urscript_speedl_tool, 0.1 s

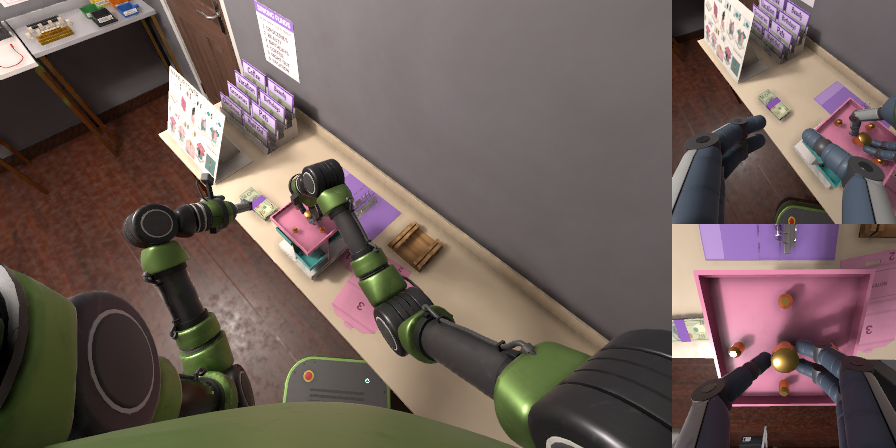R -81 734 458, 1 100 0, 76 0 -65, 24, tips 0 -21 145, 12 21 147, -12 19 146. L -264 612 415, -1 71 71, 100 0 1, 39, tips 0 29 146, 12 -28 147, -12 -28 147. Base. Camera 971, 0 87 50, 100 0 0

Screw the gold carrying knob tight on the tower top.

speedl(in_tool([-0.004, 0.004, -0.002, -0.02, 0.02, -2.15]), a=5) # right
rq_move(196) # right
set_thumb([0.000, 0.000, 0.000]) # right
set_index([0.000, 0.000, 0.000]) # right
set_middle([0.000, 0.000, 0.000]) # right
speedl(in_tool([0.000, 0.000, 0.000, 0.00, 0.00, 0.00]), a=5) # left
rq_move(176) # left
set_thumb([0.000, 0.000, 0.000]) # left
set_index([0.000, 0.000, 0.000]) # left
set_middle([0.000, 0.000, 0.000]) # left
set_base([0.000, 0.000, 0.00])
